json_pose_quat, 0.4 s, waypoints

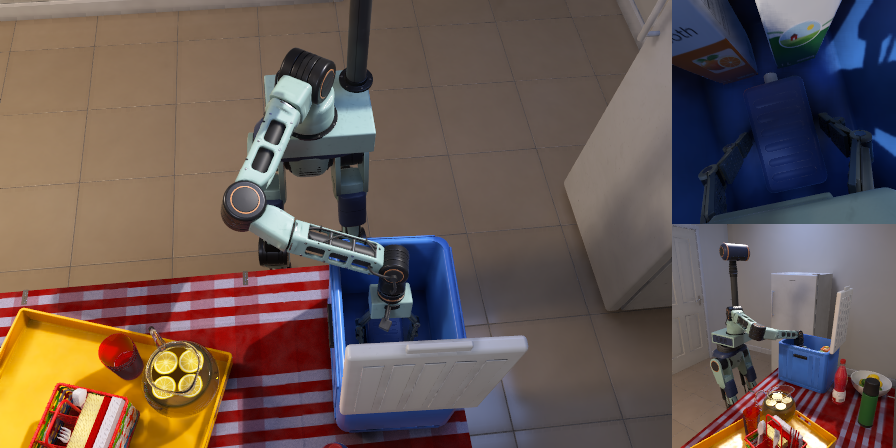R 544 147 51, 25 -2 -97, -5 -100 1, 112. Camera 1095 -66 1602, -50 7 -86, 10 99 2
{"arm": {"position": [0.544, 0.147, 0.051], "rotation": [0.006, 0.991, -0.023, 0.129], "gripper": 0.112}}

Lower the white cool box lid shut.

{"arm": {"position": [0.543, 0.147, 0.194]}}
